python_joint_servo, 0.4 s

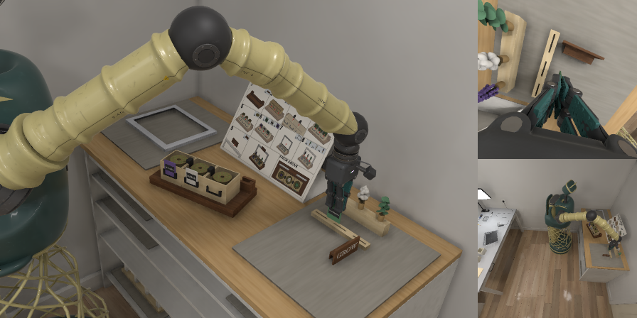R joints 131 12 10 81 -19 -51 74, 878 -265 130, 1 2 -100, -90 -43 -2, 2. Torso joints 629. Base. Camera 259 -1174 915, 29 80 -53, 95 -32 4
arm.servo_j([2.278, 0.210, 0.173, 1.414, -0.324, -0.894, 1.285])
arm.gripper.move(0.002)
torso.move(0.629)
base.move(0.000, 0.000, 0.000)

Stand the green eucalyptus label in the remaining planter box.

arm.servo_j([2.404, 0.183, 0.196, 1.650, -0.314, -0.810, 1.307])
arm.gripper.move(0.000)
